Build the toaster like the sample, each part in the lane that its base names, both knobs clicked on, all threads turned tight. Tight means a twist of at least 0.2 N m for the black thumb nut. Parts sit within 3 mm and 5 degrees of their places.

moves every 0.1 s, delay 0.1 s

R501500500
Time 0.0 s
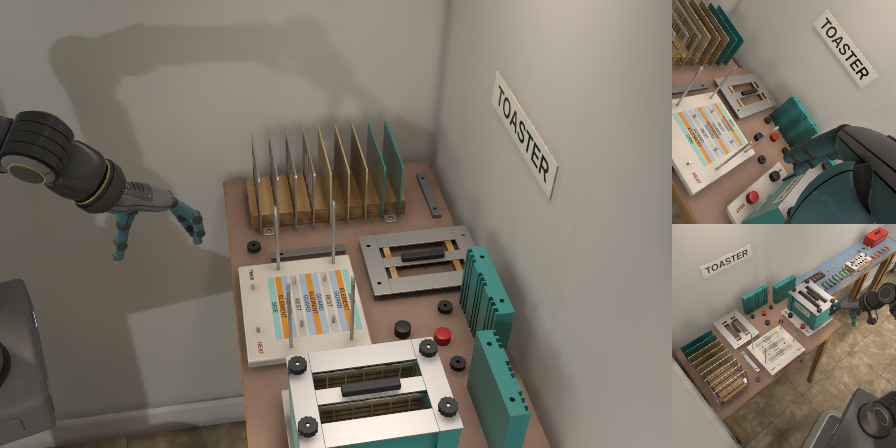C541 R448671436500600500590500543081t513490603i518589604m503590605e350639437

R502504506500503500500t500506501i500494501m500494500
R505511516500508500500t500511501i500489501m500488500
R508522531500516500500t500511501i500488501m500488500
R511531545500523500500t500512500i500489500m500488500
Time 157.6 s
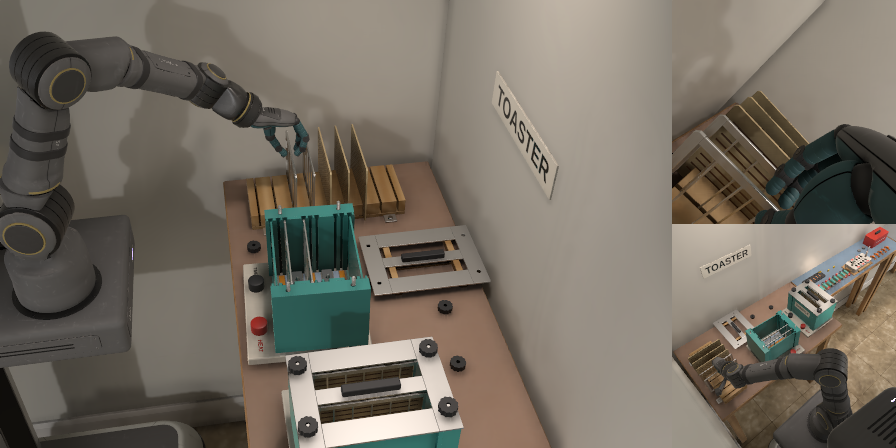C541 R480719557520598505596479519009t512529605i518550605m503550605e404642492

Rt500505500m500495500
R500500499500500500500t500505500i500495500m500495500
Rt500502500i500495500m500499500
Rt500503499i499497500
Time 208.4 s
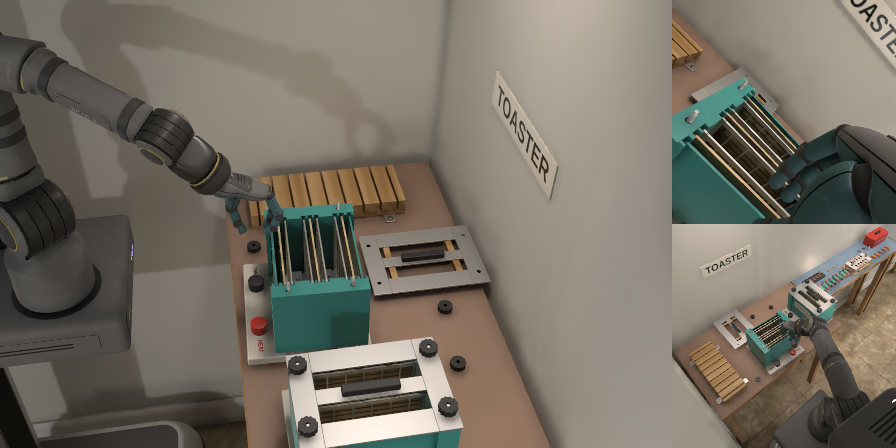C541 R470701480501600500599499515024t512521605i518558605m503558605e371641500

R498499499
hold
hold
B504500500
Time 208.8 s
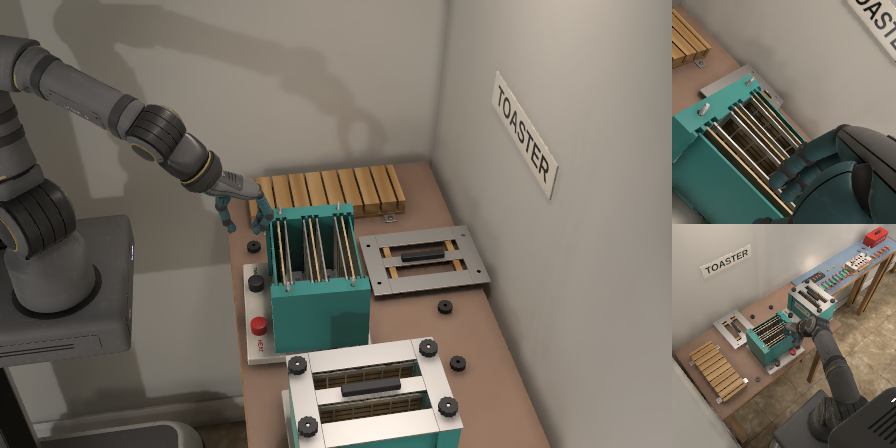C541 R468701480500600500599500516024t512521605i518558605m503558605e371641500

B516500500
B533501501
B546501501
B552501501
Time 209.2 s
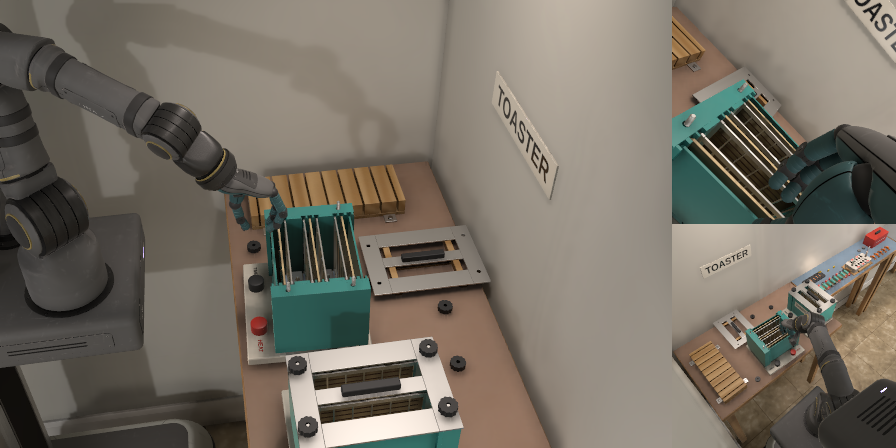C541 R479701483500600500599500516024t512521605i518558605m503558605e382641502

B548500501
B538500501
B521500500
hold
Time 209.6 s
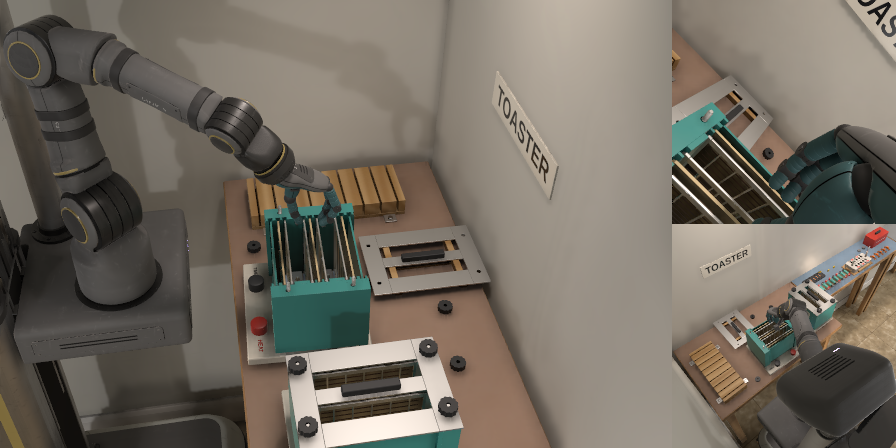C541 R496701486499600500599501516024t512521605i518558605m503558605e398641506

hold
hold
hold
hold
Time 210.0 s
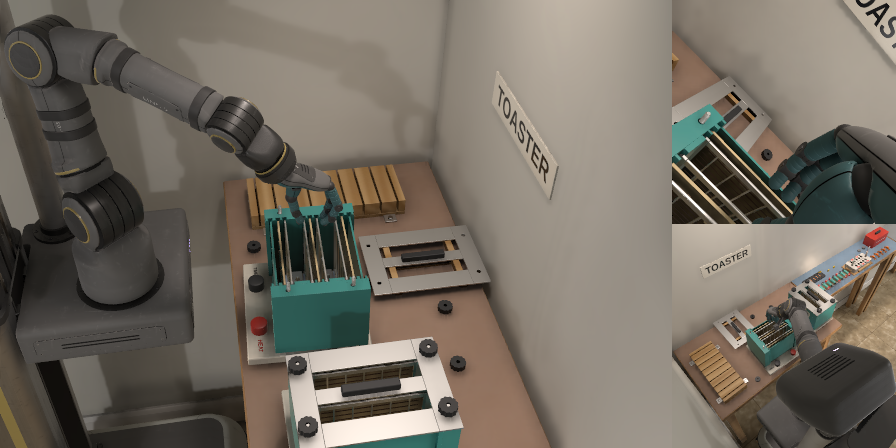C541 R495701486500600500599500516024t512521605i518558605m503558605e397641506

hold
R502499499500501500500
R511497498500506500500
R523496497500514500500
R539506495500525501500
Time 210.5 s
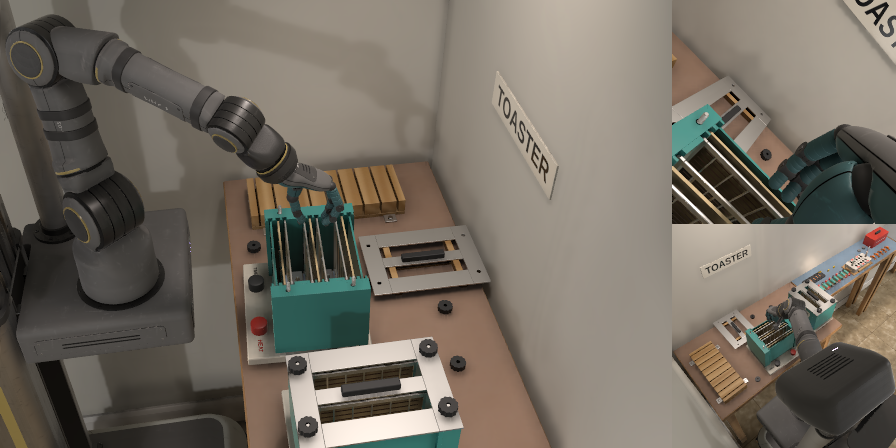C541 R496700486500600500599500512024t512521605i518558605m503558605e399641505

R552518494499533501500
R550523497500532500500
R540519500500525498500
R528514503500519498500
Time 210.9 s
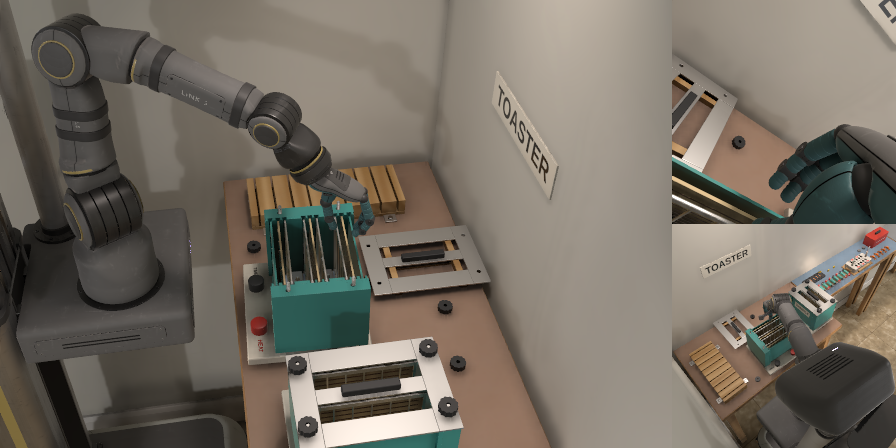C541 R512705485498600500598502478024t512521605i518558605m503558605e413639500

R522512504500515499500
R521511504500514500500e523502446
R522508503500515498500e526507439
R526509505500519498500e536513443
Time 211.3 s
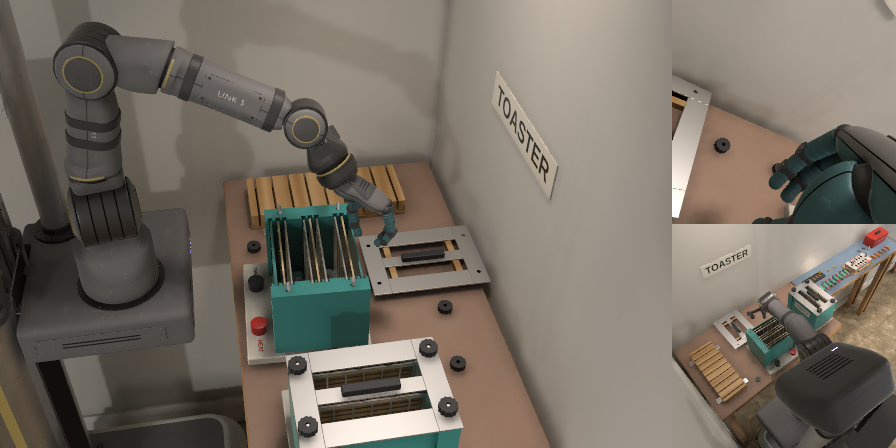C541 R519710487497600501592503461024t512521605i518558605m503558605e421639486

R532516512500526498500e554523457
R538525521499533499500e571532476
R541532533499539499500e582541500
R541535544498543499500e585550526
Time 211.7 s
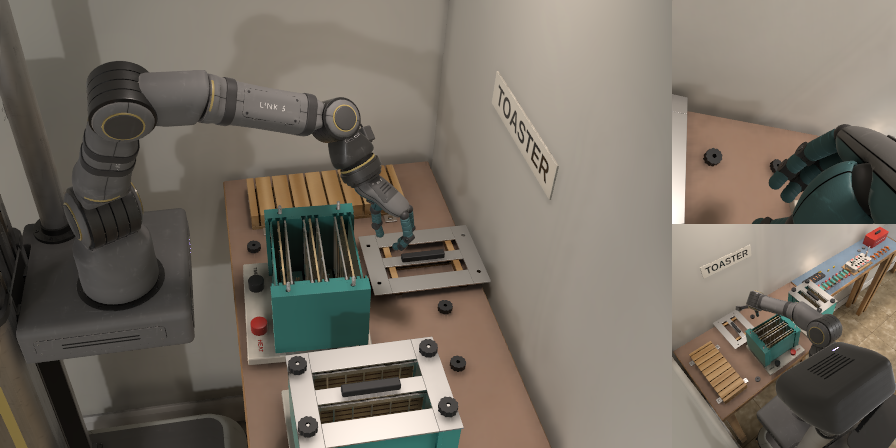C541 R529715491499600502576502435024t512521605i518558605m503558605e442649475

R537536554498545500500
R532536558498544500500
R522535549499534500500
R512533533499522499500
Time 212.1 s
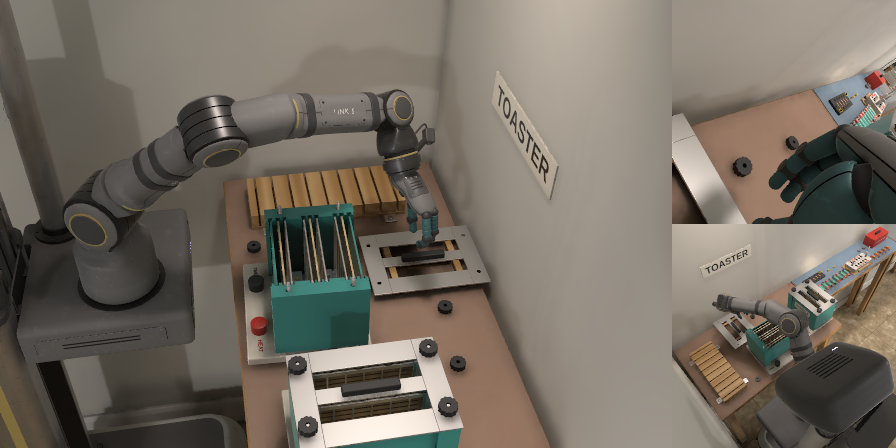C541 R541727509499600501534501406024t512521605i518558605m503558605e466670493

R505524516499511499500
hold
hold
hold
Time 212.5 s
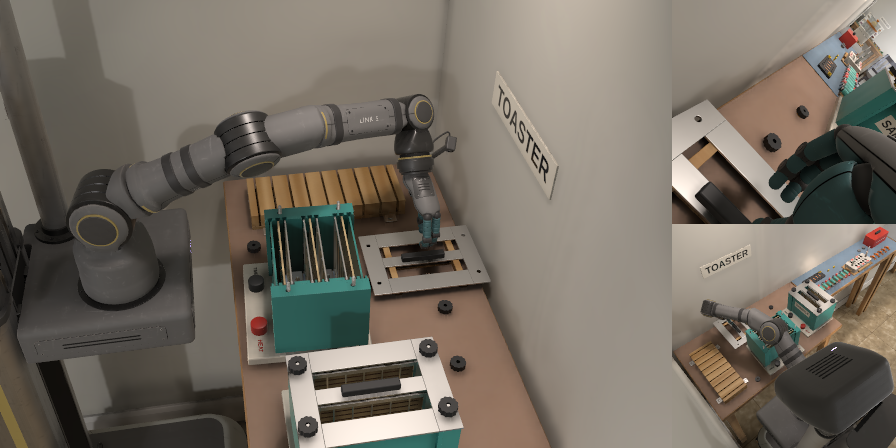C541 R543735516500600499520500402024t512521605i518558605m503558605e470676499

R500499500
hold
hold
R500498500
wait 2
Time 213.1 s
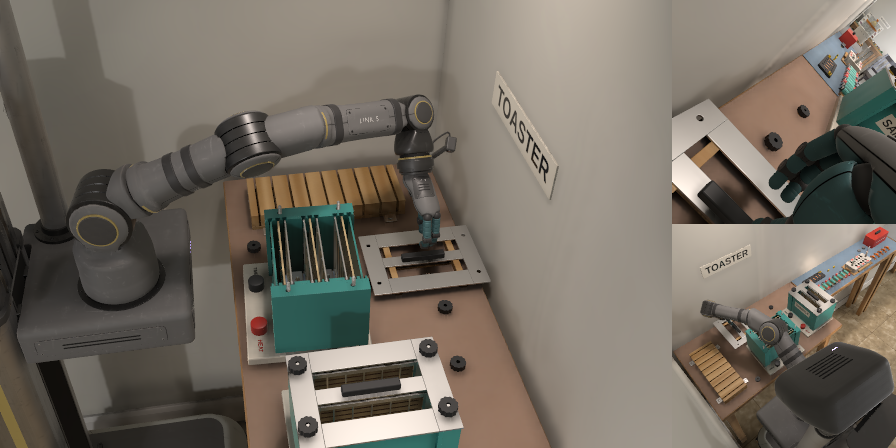C541 R543735516500600500521500402024t512521605i518558605m503558605e470676499

hold
R500512499501501500500
R501524499
R501532499
R501529500
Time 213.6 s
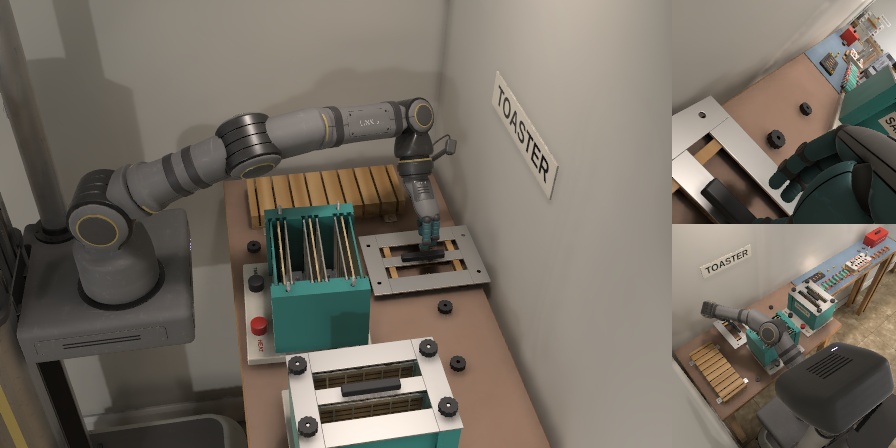C541 R543739516500600500520500402024t512521605i518558605m503558605e471679499

R500519500
hold
hold
hold
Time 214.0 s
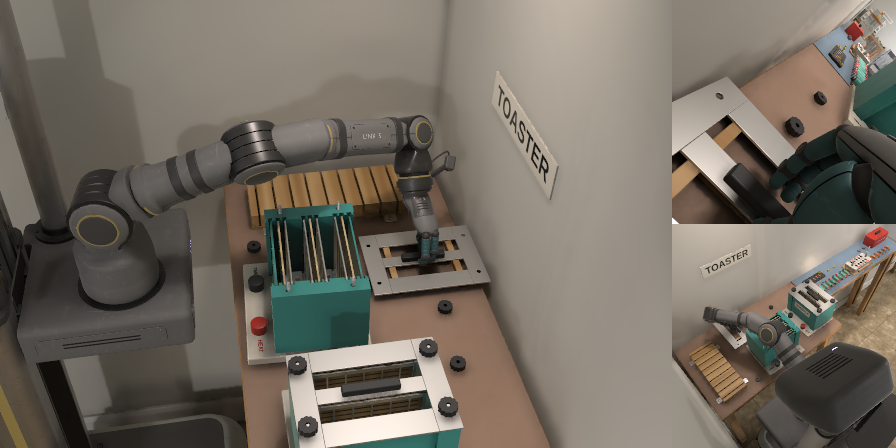C541 R543746516500600500520500402024t512521605i518558605m503558605e471680500

hold
R500501499t500506500i500496500m500495500
hold
Ri500496500
R500500500t500505500i500495500m500495500
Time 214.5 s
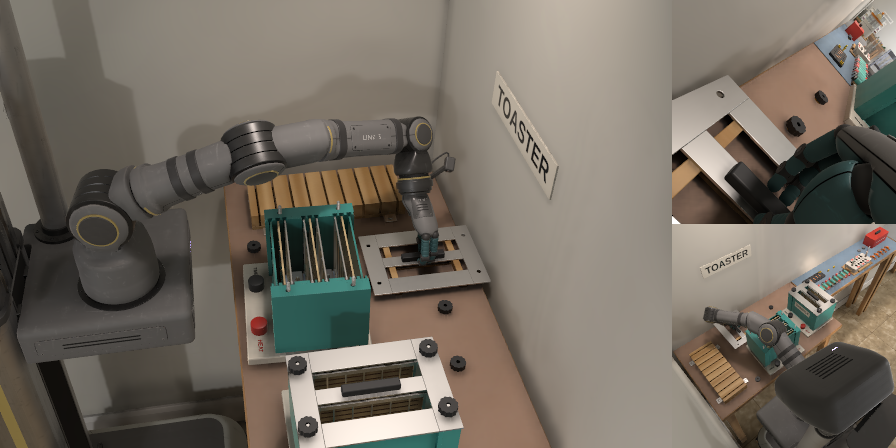C541 R543746516500600500520500402015t513526605i518554605m503553605e471680499

R500500500t500505500m500495500
Rt500500499i500495500m500495500
Rt500503499i500499500m500499500
Rt501509497i499496498m500498498
Rt502517495i499493497m500496498
Rt502520493i499490496m501494497
R500498499
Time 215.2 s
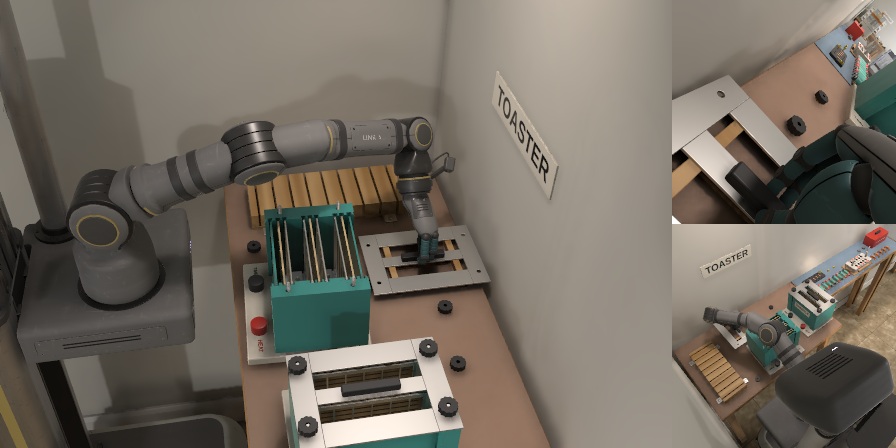C541 R543746516500600500520500402009t513529604i518550605m503551605e471681500

R500494499t502518493
R500483499
R500469499e497491498
R500451499e494485499
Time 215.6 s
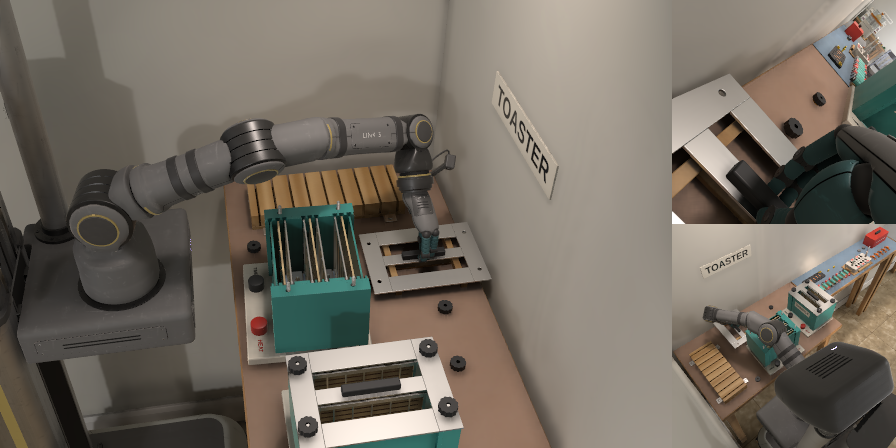C541 R543742516500600500520500402009t513529604i518551605m504551605e471679499

R500437499e493483502
R500426499e491483507
R498424499500499500500e491484509
R492429495500493500500
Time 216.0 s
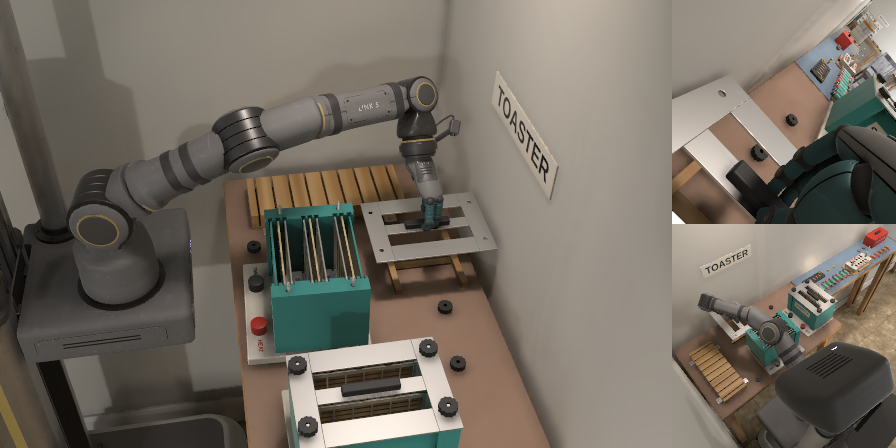C541 R543720516500600500520500402009t513529604i518551605m504551605e468673501

R484436489500486500500
R473450482500475500500
R462462477500467500500
R454471473500461500500
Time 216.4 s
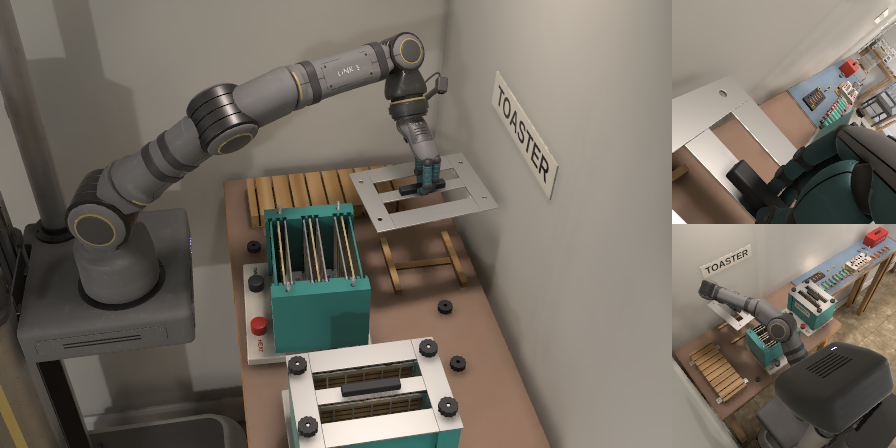C541 R537701511500600501543501410009t513529604i518551605m504551605e456657491

R450474472500458500500e407444476
R450478474500459501500e400455509
R454482475499461502500e404469546
R457483475499463501500t501517494m500493497e416486567
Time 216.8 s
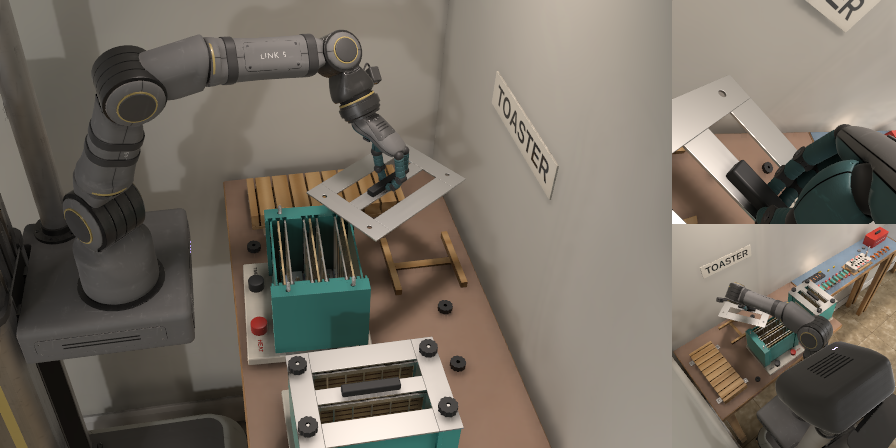C541 R520693501499600501580502440009t513529604i518551605m504551605e424640489

R458478473499461500500
R456471471501459498500
R453468471501456498500
R455479473501459498500
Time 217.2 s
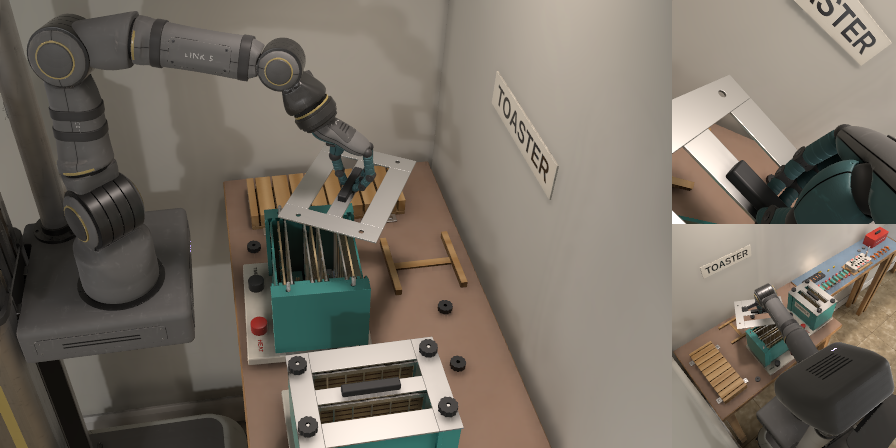C541 R505686492499600500598501482009t513529604i518551605m504551605e402640503

R464503479501466499500
R476529486500476500500
R488552493500487501500
R496559498
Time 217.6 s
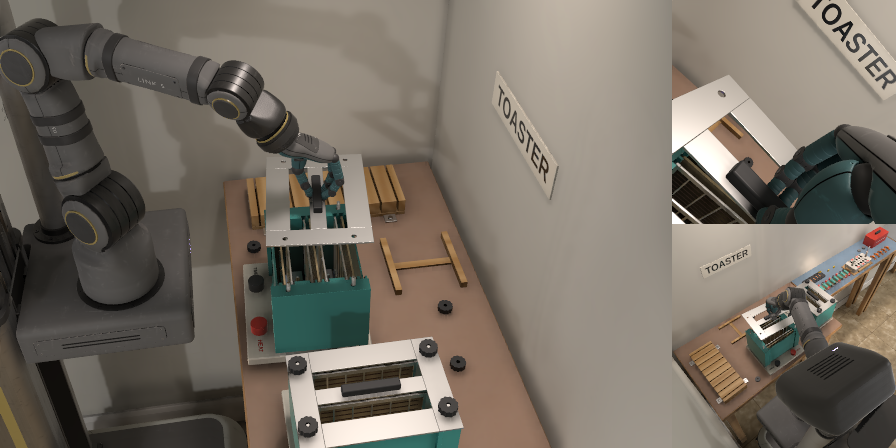C541 R496692486501600501599499514009t513529604i518551605m504551605e395641500

R499552500
R500537500
R500520500
hold
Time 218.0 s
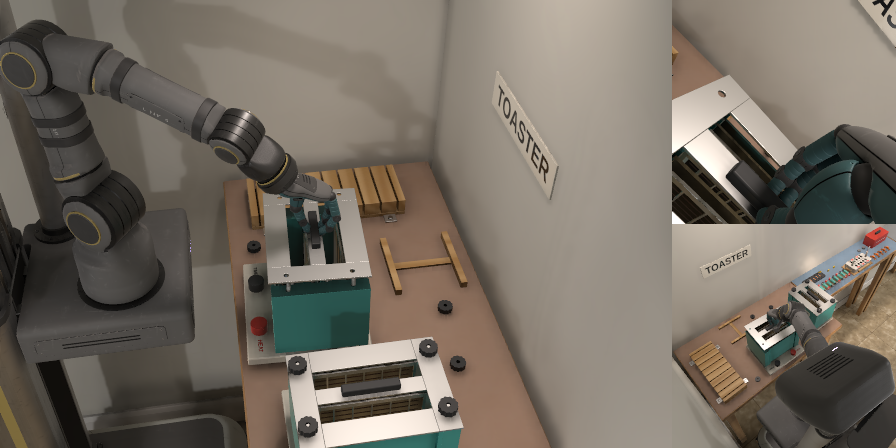C541 R495707485500600501599500515009t513529604i518551605m504551605e397640498

hold
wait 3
R501500499
R502500499
hold
